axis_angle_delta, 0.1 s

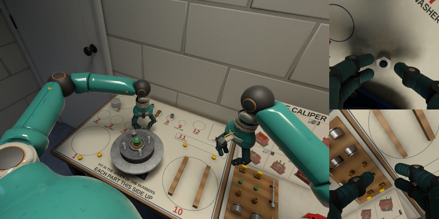R 424 -266 210, 0 0 -100, 55 84 -1, 28, tips 0 -23 145, 12 22 146, -12 22 146. L 543 125 36, 0 -1 -100, 55 -83 0, 27, tips 0 23 145, 12 -22 146, -12 -21 146. Base. Camera 24 -195 710, 68 28 -67, 42 -91 5

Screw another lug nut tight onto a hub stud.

right position: 0.0 0.0 0.0; gripper: 2.8; thumb: 0.0 0.1 0.0; index: 0.0 -0.1 -0.1; middle: 0.0 0.0 0.0
left position: 0.0 0.0 -1.4; rotation: -0.36 -0.93 -0.01 0.1; gripper: 1.9; thumb: 0.0 -0.4 0.0; index: 0.0 0.5 0.0; middle: 0.0 0.4 0.0
